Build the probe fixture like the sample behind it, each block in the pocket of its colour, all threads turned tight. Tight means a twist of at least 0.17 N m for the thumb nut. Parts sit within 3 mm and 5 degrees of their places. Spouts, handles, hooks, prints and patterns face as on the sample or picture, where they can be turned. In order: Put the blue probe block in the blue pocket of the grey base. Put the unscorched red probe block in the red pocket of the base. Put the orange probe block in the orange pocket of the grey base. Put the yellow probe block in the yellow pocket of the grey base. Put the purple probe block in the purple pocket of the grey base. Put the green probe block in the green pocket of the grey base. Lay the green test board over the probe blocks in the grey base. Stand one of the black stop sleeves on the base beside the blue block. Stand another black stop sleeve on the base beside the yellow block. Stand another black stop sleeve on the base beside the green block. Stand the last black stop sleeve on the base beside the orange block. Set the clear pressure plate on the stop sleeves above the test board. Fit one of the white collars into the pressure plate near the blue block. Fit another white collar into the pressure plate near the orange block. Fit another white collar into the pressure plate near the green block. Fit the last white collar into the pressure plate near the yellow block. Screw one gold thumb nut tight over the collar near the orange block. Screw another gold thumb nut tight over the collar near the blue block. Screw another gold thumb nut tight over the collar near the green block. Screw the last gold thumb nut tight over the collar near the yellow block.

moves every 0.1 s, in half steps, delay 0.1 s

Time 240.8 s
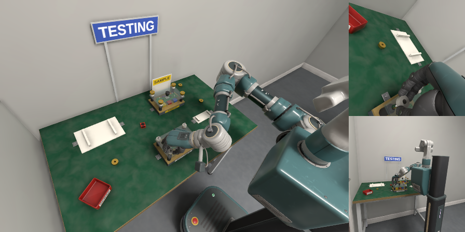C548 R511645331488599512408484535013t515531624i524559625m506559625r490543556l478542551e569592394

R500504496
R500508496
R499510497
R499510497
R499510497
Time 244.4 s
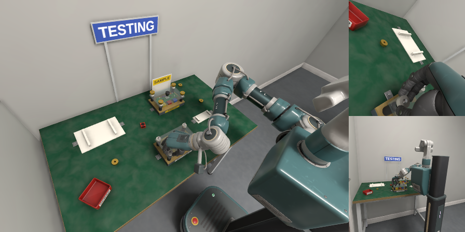C548 R511648331488599512408484535013t515532624i524559625m505559624r490543556l478542551e569594393

R496502495
R499502493
R499500497
R499502497
hold
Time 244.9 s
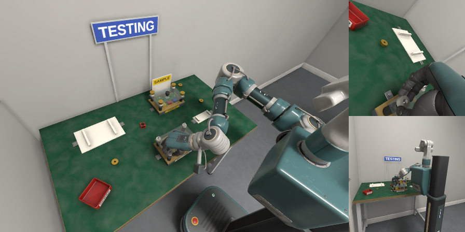C548 R511648331488599512408484535013t515531624i524559625m505559624r490543556l478542551e569594393

Rt500516495
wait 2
R500502496499500497500
R499500497495500493500
R498498499491500488500
R497496501488500489500
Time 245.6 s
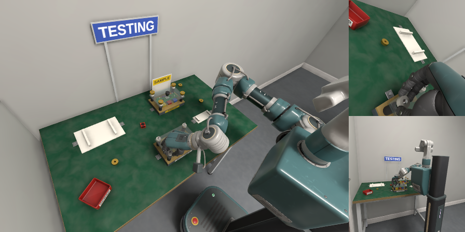C548 R511648331491599510407488536013t515531624i524559625m505559625r490543556l478542551e569595393

R498496499490500490500
R498500499
R499504497
R499506497
R499508497
